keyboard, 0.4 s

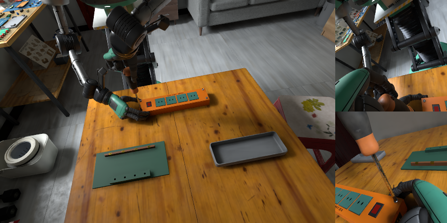R -159 533 476, 78 55 31, 36 0 -93, 68, tips 15 6 124, 23 91 125, 7 89 125, -10 43 56, -22 42 51. L -156 342 450, -5 100 2, 58 4 -81, 24, tips 14 -27 124, 23 -66 125, 6 -67 126, -10 -43 56, -21 -38 54. Base. Camera 1237, -8 77 64, 99 10 0

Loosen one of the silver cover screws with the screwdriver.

R> x15 L> a3 w1 q44 l1 x15
